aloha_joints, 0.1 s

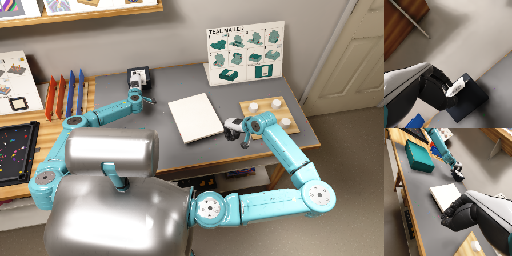R joints 112 82 -95 119 103 -58 -15, 452 -300 968, 0 0 -100, 64 77 0, 0, tips 14 42 123, 21 51 125, 4 52 125. L joints 82 17 -88 59 -9 -59 98, 788 186 887, 64 20 -74, -71 -22 -67, 27, tips 15 -26 124, 21 -68 125, 4 -68 125. Torso joints 231. Base. Camera -162 -225 1887, 57 8 -82, 13 -99 0
[1.426, 0.297, -1.538, 1.028, -0.156, -1.036, 1.719, 0.28, 0.015, -0.026, 0.124, 0.021, -0.068, 0.125, 0.004, -0.068, 0.125, 1.961, 1.434, -1.662, 2.082, 1.802, -1.016, -0.265, 0.00, 0.014, 0.042, 0.123, 0.021, 0.051, 0.125, 0.004, 0.052, 0.125, 0.231, 0.000, 0.000, 0.000]

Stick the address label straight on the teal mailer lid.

[1.420, 0.281, -1.538, 0.984, -0.166, -1.010, 1.731, 0.28, 0.015, -0.026, 0.124, 0.021, -0.068, 0.125, 0.004, -0.068, 0.125, 1.961, 1.434, -1.662, 2.082, 1.802, -1.016, -0.265, 0.00, 0.014, 0.044, 0.123, 0.021, 0.049, 0.125, 0.004, 0.051, 0.125, 0.231, 0.000, 0.000, 0.000]
